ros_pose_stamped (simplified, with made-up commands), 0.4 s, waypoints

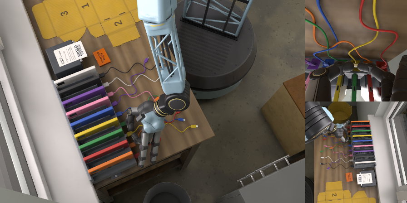R 796 -87 774, 45 -43 -78, 69 73 0, 8, tips 0 -18 159, 30 125 157, 0 13 160, -30 126 156. Camera 1074 108 2052, -31 -13 -94, -38 92 0
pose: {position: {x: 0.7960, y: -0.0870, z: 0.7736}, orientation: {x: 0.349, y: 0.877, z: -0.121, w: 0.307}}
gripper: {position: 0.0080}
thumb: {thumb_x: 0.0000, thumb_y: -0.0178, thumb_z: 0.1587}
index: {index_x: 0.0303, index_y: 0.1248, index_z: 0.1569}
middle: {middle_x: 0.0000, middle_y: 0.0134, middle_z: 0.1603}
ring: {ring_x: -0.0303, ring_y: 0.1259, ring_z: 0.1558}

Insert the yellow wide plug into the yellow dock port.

pose: {position: {x: 0.8001, y: -0.0913, z: 0.7734}, orientation: {x: 0.348, y: 0.878, z: -0.121, w: 0.306}}
gripper: {position: 0.0000}
thumb: {thumb_x: 0.0000, thumb_y: -0.0036, thumb_z: 0.1501}
index: {index_x: 0.0303, index_y: 0.1265, index_z: 0.1557}
middle: {middle_x: 0.0000, middle_y: -0.0087, middle_z: 0.1462}
ring: {ring_x: -0.0303, ring_y: 0.1261, ring_z: 0.1555}
